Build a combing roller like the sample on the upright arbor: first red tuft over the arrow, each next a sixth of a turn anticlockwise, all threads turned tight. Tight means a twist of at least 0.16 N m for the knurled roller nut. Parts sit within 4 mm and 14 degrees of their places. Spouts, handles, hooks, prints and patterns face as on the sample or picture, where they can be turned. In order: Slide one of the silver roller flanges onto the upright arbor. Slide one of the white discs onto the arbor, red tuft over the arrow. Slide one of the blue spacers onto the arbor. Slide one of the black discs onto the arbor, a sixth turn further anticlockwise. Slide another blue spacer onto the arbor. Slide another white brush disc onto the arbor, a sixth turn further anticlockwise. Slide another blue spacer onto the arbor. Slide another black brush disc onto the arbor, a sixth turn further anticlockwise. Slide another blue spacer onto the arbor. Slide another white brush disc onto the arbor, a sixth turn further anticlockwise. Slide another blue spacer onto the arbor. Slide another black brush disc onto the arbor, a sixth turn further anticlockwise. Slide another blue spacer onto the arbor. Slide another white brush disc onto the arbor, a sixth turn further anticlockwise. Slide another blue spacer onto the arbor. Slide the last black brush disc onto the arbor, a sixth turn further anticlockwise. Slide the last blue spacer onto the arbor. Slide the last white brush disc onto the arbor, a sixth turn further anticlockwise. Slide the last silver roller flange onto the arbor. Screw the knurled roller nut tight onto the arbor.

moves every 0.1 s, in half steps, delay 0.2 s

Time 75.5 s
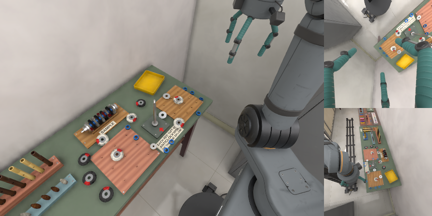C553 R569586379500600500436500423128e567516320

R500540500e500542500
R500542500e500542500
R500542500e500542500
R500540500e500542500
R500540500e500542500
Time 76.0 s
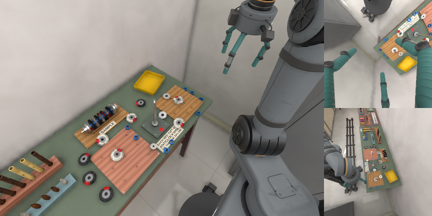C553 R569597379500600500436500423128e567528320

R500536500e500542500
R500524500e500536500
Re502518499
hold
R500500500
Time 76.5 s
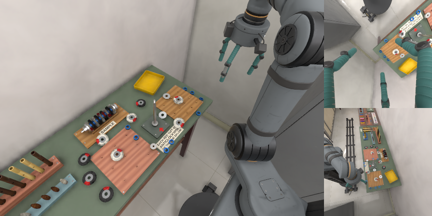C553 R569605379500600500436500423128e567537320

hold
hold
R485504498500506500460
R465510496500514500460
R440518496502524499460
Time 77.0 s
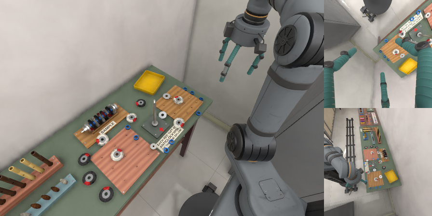C553 R568605379500600500435500424127e567537320

R421526496504532499460
R410530493504536499460
R408532493502538499460
R408536493503540501466
R410540495504540501500
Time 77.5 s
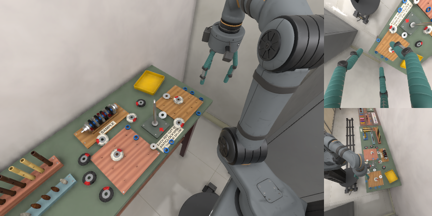C553 R550611377501600501418502443091e558537318

R412542494504538501500
R417546495504538501500
R419552496504538501500
R422558499504538501500
R430566499505538503500
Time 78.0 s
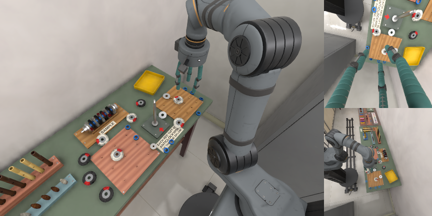C553 R524624375503600504402503480062e542539318

R437574501505538503500
R451580503505540503500
R461588504505540503500
R477592507505538503500
R490594507505536503500
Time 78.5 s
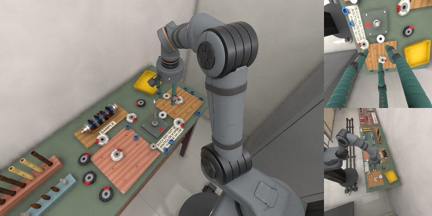C553 R508645375504600506401503516062e529545323

R498588507503528503500
R502576508503518503500
R504556507503510501500
R503534503
R503516501
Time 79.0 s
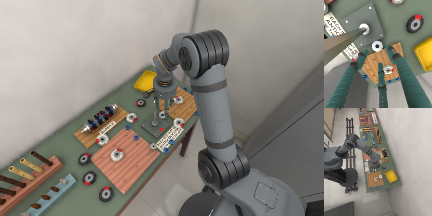C553 R507665377504600507407501537062e523552331

hold
hold
hold
hold
R501514502
R501526502
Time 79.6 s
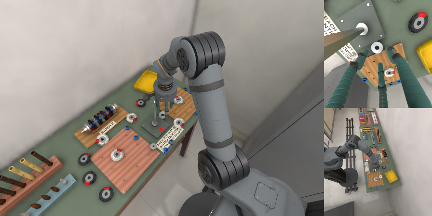C553 R507668377504600508407500538062e523554333

R501528504
R501524502
R501514502
R500506500
hold
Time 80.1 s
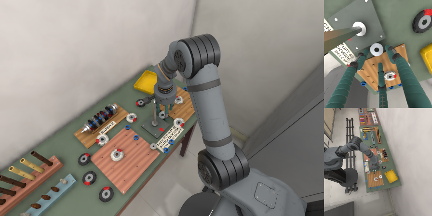C553 R507675378504600508407501538062e521557336

hold
R500500500501500497485
hold
R500500500500500500500
hold
hold
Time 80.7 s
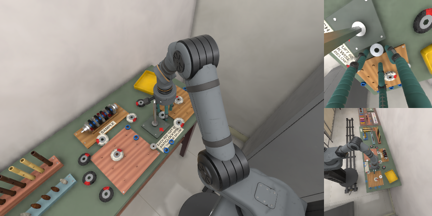C553 R507675378505600508407501538054e521557336

R500500500500500500494
hold
hold
hold
hold
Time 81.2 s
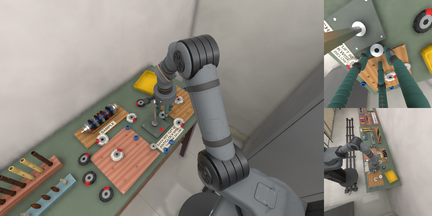C553 R507675378504600508407501538049e521557336

R499486498
R499466496
R496438495
R496416493
R496404493498500501500
R497400490494500502500
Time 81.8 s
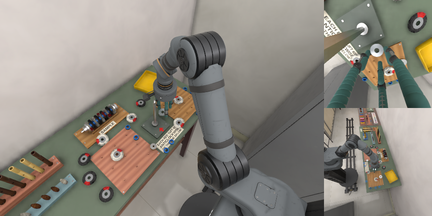C553 R507662377504600509407500538049e523551330

R494398489493500504500
R493398490492500507500
R491400486492500507500
R491400484492500507500
R485402478489500506500
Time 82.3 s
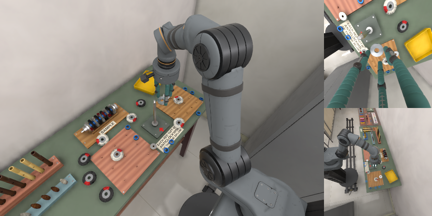C553 R505635374500600504407498538049e530543321

R480410471489500506500
R477434465491500505500
R475462462494500506500
R477502467495500504500
R484534476495500504500
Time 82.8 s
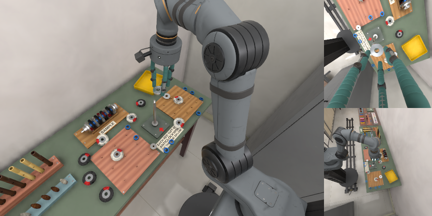C553 R500615366494600497408496538049e533540316

R491540490495500504500
R497528499
R500512500
hold
R499500498
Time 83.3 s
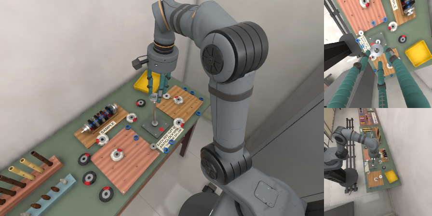C553 R498622363492599494408495538049e532541316

hold
hold
hold
R500508500
R500518500497500499500
R498530501
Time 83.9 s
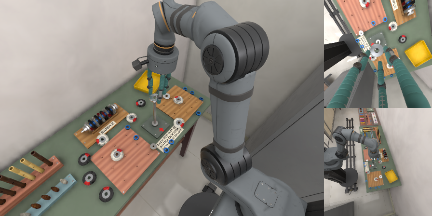C553 R498622363492599494408495538049e532541316

R498536501
R500540500
R502544499
R500560500
R500576500
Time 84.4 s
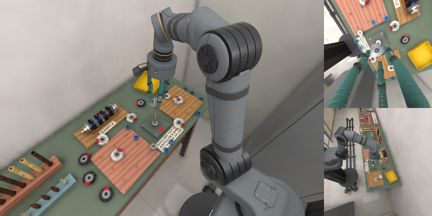C553 R498631363493599492408496538049e530542318

R500584500
R500582500
R500574500
R500564500
R500548500
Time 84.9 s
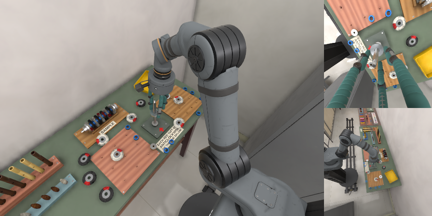C553 R498652363493599492408496538049e525547325

R501528502501500502513
R502512499
R502504499
R500502500
hold
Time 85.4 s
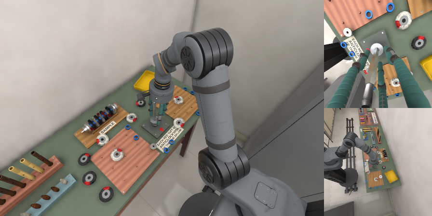C553 R498661363492599492408495538060e524549328

hold
hold
R500482500500500500505
R500462500
R500434500
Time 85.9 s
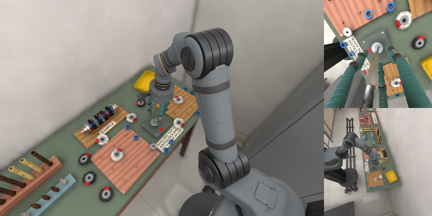C553 R498661363492599492408496538063e524550328

R500410500
R500396500
R500394500499500498500
R502394499501500496500
R507398496505500494500
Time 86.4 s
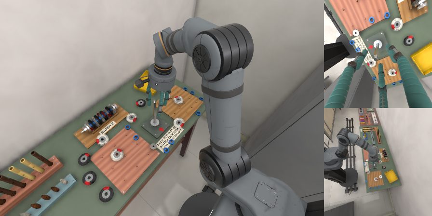C553 R498637363492599493408495538068e530542319

R524418482508500491500
R543446470509500489500
R558494465511500488500
R568538468512500486500
R561574481512500486500
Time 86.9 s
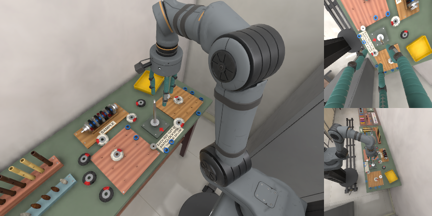C553 R506620358499600502407499538068e536537306

R549592495512500486500
R536600508514500483500
R528602516514500485500
R523602520513500488500
R521600521512500490500
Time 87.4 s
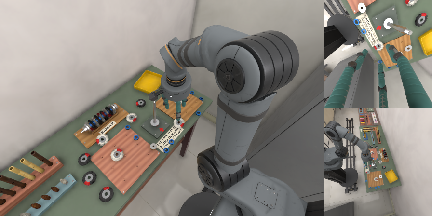C553 R519644357513598514408506538068e533538304

R516590518
R511576515
R510552512
R506532506
R501514504
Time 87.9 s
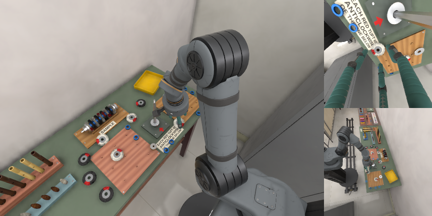C553 R523666361517597518408509539068e525545318

R500504500
hold
hold
hold
R503514503
R504526505
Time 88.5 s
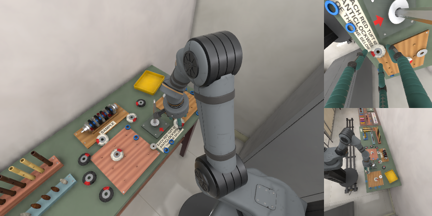C553 R523668362517597519408508539068e524546319

R504528505
R504522505501498502482
R503514503
R502506499500500500500
hold
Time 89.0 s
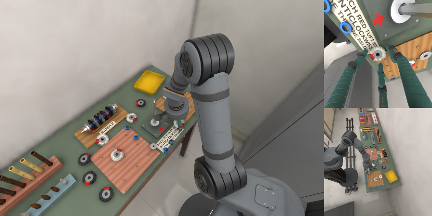C553 R524674363516597519408508538062e523550323

hold
R500500500500500500492
hold
hold
R497484497500500500504
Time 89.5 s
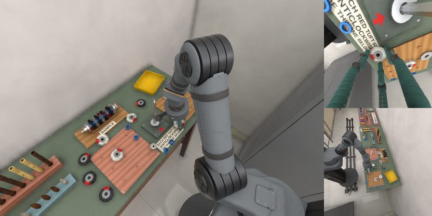C553 R524674363516597519408508538053e523550323

R493462492
R489432487
R486408483
R483396478496500501500
R480394477493500504500
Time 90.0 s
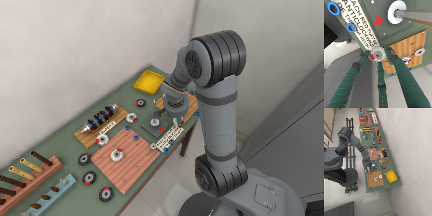C553 R522660360516597520408508538053e527542313

R476394478490500507500
R471394482487500511500
R462396487487500511500
R453400492486500509500
R436412503488500508500
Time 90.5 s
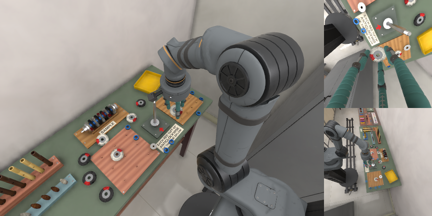C553 R515631355509599512407504537053e536536299

R424432518488500508500
R420470527488500508500
R430504530490500509500
R456522520
R482524510499502504500
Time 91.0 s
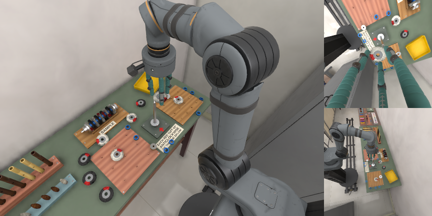C553 R498617358503600502407502537053e531538307

R496514501
R501504502499500503500
hold
hold
hold
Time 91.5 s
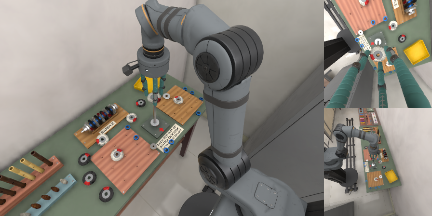C553 R494621360500600500407500537053e528540312

hold
R500506500500496500500
R500510500500494500500
R500516500500494500500
R500520500500496500500
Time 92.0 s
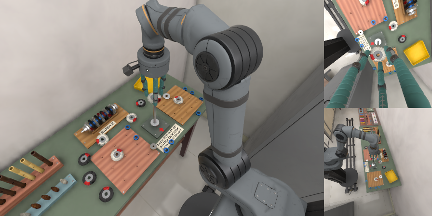C553 R494622360500600500407500536053e528540312

R500524500
R500528500500498500500
R500534500
R500540500
R500556500
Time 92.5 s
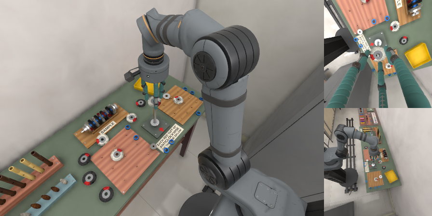C553 R494629360500600499405500533053e527541313

R500574500
R500584500
R500584500
R500578500
R500568500
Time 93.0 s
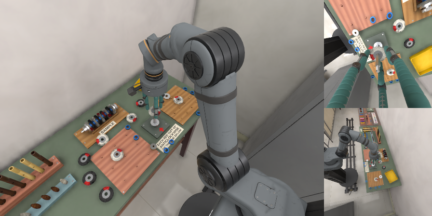C553 R494649360500600499406501533053e522545318

R500548500
R500530500500500500512
R500514500
hold
R500500500
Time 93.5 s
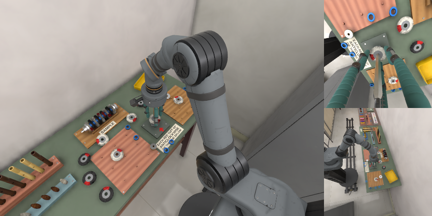C553 R494661360500600499406500533059e519549323

hold
hold
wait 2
R500484500
R500464500
R500434500
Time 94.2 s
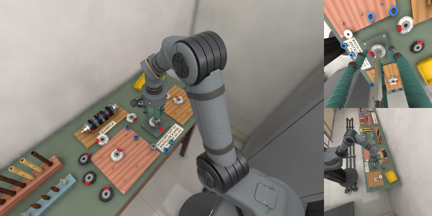C553 R494660360500600499406500533065e519548322

R500412500500500500473
R500398500
R500394500
R497396499500504500500
R492404494500510500500
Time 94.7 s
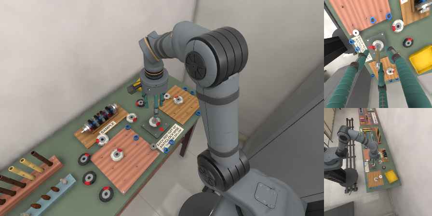C553 R494636360500600500406500533051e526542314

R474428477497514499500
R452458461497516499500
R436500449499520498500
R429536443499522498500
R438564448500522500500
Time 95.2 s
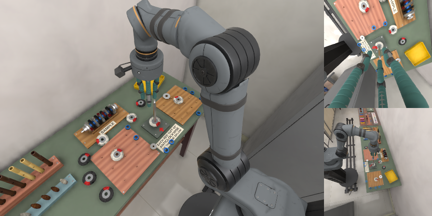C553 R485621353500600500411500545038e524541308

R450582461500522500500
R466594473500522500500
R478602482501522502500
R486604490501522502500
R494602495501522502500
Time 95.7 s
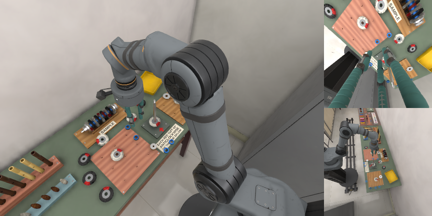C553 R473644343501600499422501563038e512545306

R497592499501516502500
R500576500503508501500
R500554500
R501532502
R503514501
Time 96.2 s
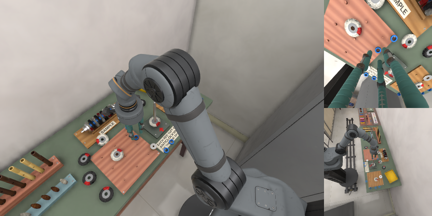C553 R472666342501600500430501572038e504553311

hold
R500500500
hold
hold
hold
hold
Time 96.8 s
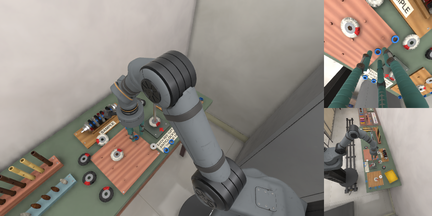C553 R472668342500600500430500572038e503553312

R500508500
R500516500
R500522500
R500524500
R500520500
R500514500500500500482
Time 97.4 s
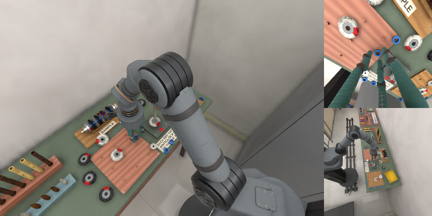C553 R473672342500600500430500571038e502555313

R498508501
hold
R500502500
R500502500500500500493
hold
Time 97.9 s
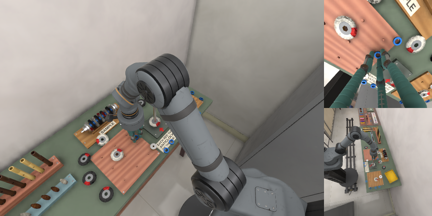C553 R472674342500600500430500572024e501557314

hold
R500486500
R500466500
R502436499
R504412501
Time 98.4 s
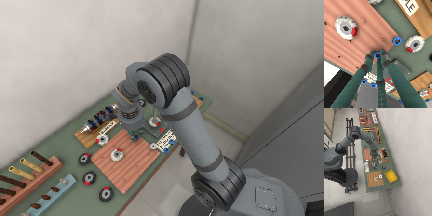C553 R472671342500600500430500572023e502555313

R508400504
R511396509
R517396515
R523400520
R534406527
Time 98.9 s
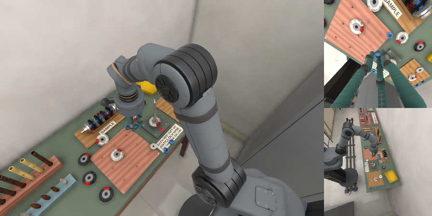C553 R475645344500600501430499572023e513545306

R545412536
R554422544
R559434548
R559456548
R551480543
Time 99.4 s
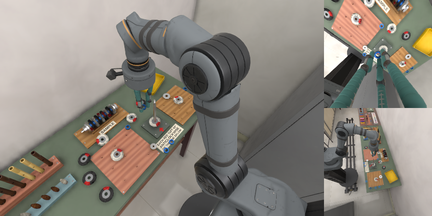C553 R487622354500600500430500571023e524541308

R534504527
R514516512
R503514503
hold
hold
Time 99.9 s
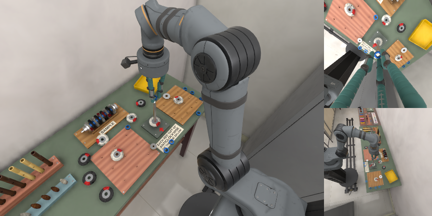C553 R494622360500600500430500571023e527541311

hold
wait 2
R501508502499500498500
R501518502
R500530500499500498500
R500536500
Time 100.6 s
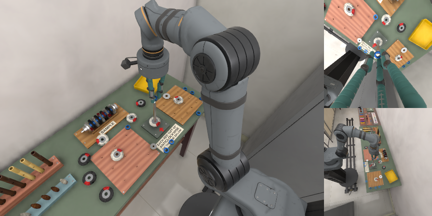C553 R494623360501600500430501572023e527541312

R500540500
R499546498
R500560500
R500574500
R500582500
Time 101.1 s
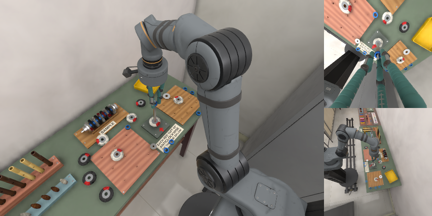C553 R494634360502600499430502572023e524543314

R500580500
R500574500
R500564500
R500544500
R500526500500500500513
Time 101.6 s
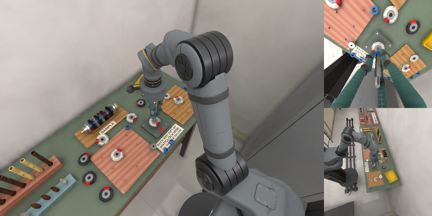C553 R494656360502600499430502572023e519548320

R500512500
R500506500
hold
hold
hold
